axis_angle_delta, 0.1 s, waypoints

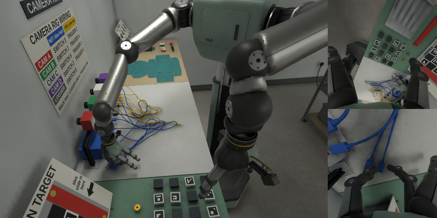R 647 -219 31, -1 1 -100, -48 88 1, 21, tips 0 -20 145, 23 102 129, 0 19 147, -23 102 129. L 622 279 336, 1 0 -100, 90 -43 1, 126, tips 0 76 145, 23 -101 131, 0 -74 146, -23 -103 129. Base. Camera 923 345 791, -59 -52 -62, -63 78 -5

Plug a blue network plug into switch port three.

right position: 0.0 -0.1 -1.4; rotation: -0.34 -0.91 -0.21 0.2; gripper: 2.1; thumb: 0.0 0.0 0.0; index: 0.0 -0.1 0.1; middle: 0.0 -0.1 -0.1; ring: 0.0 0.0 0.0
left position: 0.0 0.0 0.0; rotation: 0.14 -0.46 0.88 0.6; gripper: 12.6; thumb: 0.0 0.1 0.0; index: 0.0 -0.2 -0.1; middle: 0.0 0.0 0.0; ring: 0.0 0.0 0.0
base: 0.0 0.0 0.0
